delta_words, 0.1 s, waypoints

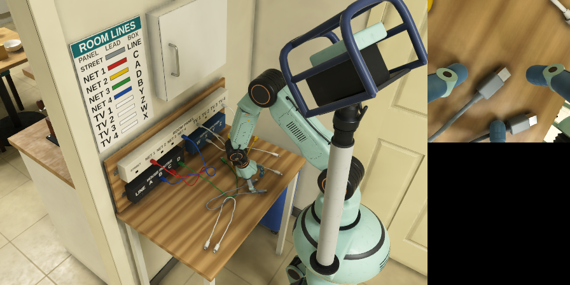R 173 1176 1131, 38 90 20, 80 -21 -56, 69, tips 0 -42 147, 33 19 146, -42 23 145. Base. Camera 1200, 0 64 76, 100 1 0

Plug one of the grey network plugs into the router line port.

R right 11 down 1 near 1 tipaway 0 close 30t500502500i502501501m507497502 B500500500
